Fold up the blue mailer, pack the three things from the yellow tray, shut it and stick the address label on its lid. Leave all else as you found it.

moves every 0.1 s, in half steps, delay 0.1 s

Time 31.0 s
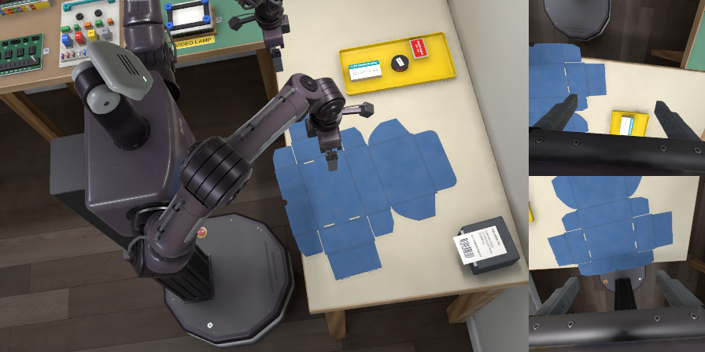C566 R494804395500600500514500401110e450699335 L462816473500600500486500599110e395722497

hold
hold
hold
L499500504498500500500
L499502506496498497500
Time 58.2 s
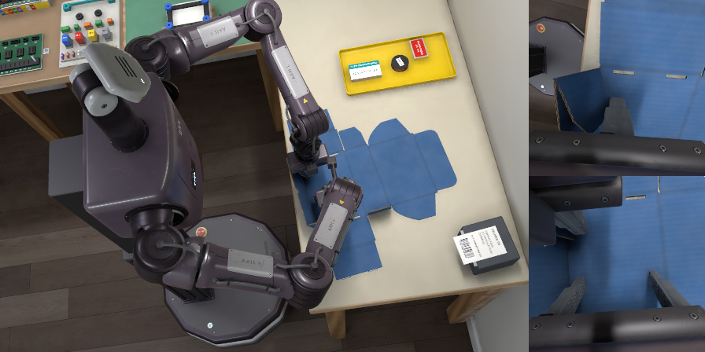C566 R495889398490592537597500526091e480787311 L479887414500600500597500525000e455780472

hold
hold
L535494522e504486501
L567490546500498500500e503478505
L573488563500490500500
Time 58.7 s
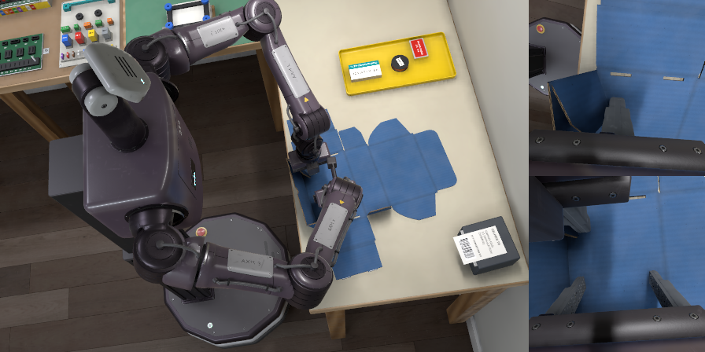C566 R495889398490592537597500526091e480787312 L484887417500600500597500526000e455777473

L562492575500478500500
L554494590500466500500
L548496599500456500500
L544498601500452500500
L540502598500454500500
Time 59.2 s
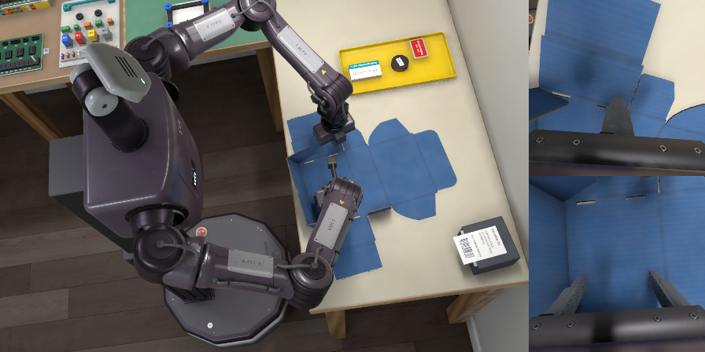C566 R495889398490592537597500526091e480787311 L500885441500600500585500553000e451776480

L530518572500466500500e496506501
L519532544500480500500
L509532518500492500500
L503522505
L498512498
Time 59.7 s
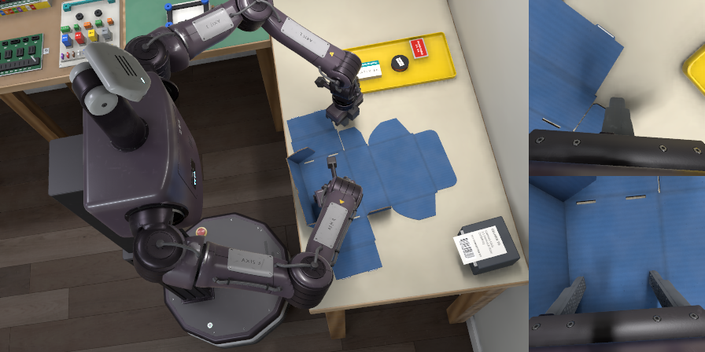C566 R495889398490592537597500526091e480787311 L506891455500600499571501570000e450779479

hold
hold
L502504490500500500500
L503504482
L503502482
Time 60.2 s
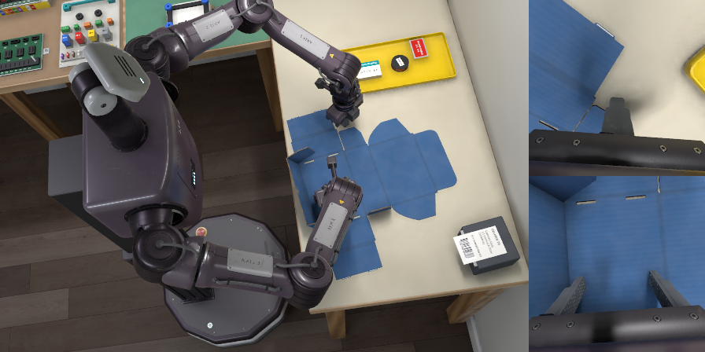C566 R495889398490592537597500526091e480787312 L506891455500600500571500571000e451779478

hold
L501496492
L501492494
L501490494492500499500
L501488494485500495500
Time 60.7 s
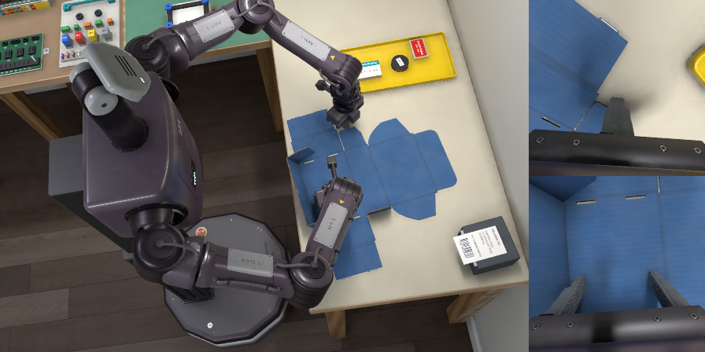C566 R495889398490592537597500526091e480787311 L506890453500600500571500571000e450779479

L501486492477500494500
L501484492473500493500
L502484490471498493500
L502482488467496492500
L503482482467496492500
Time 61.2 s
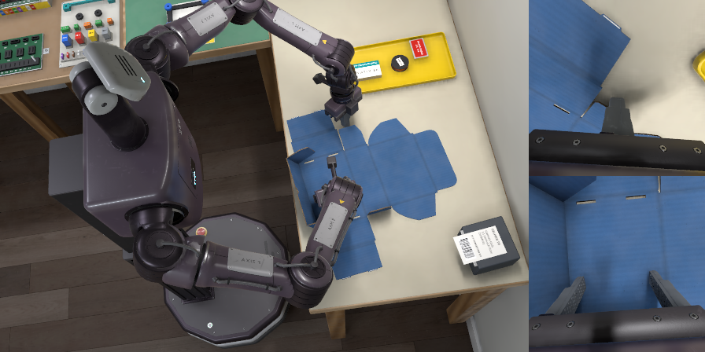C566 R495889398490592537597500526091e480786311 L507886452506597476570513570000e441779488

L506482479469496493500
L507484473480498497500
L508484467
L508482463
L511482461e512494492
